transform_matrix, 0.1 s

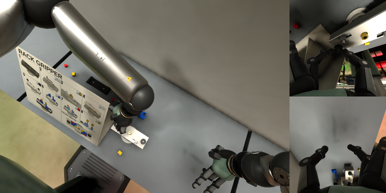R 404 -416 1006, 0 0 -100, -100 1 0, 52, tips 0 -35 145, 23 103 129, 0 34 147, -23 103 129. L 348 -16 943, -26 21 -94, -62 -79 0, 21, tips 0 20 145, 23 -103 129, 0 -18 146, -23 -101 131. Base. Camera 274 -121 1582, 37 10 -93, 51 -85 11
right matrix: -0.007 -1.000 -0.005 0.404 -1.000 0.007 -0.003 -0.416 0.003 0.005 -1.000 1.006; gripper: 0.052; thumb: 0.000 -0.035 0.145; index: 0.023 0.103 0.129; middle: 0.000 0.034 0.147; ring: -0.023 0.103 0.129
left matrix: 0.741 -0.618 -0.263 0.348 -0.581 -0.786 0.210 -0.016 -0.336 -0.003 -0.942 0.943; gripper: 0.021; thumb: 0.000 0.020 0.145; index: 0.023 -0.103 0.129; middle: 0.000 -0.018 0.146; ring: -0.023 -0.101 0.131
base: 0.000 0.000 0.000

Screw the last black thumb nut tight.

right matrix: -0.007 -1.000 -0.005 0.404 -1.000 0.007 -0.004 -0.415 0.004 0.005 -1.000 1.006; thumb: 0.000 -0.036 0.145
left matrix: 0.731 -0.631 -0.260 0.348 -0.593 -0.776 0.215 -0.016 -0.338 -0.003 -0.941 0.943; gripper: 0.018; middle: 0.000 -0.014 0.146; ring: -0.023 -0.103 0.128
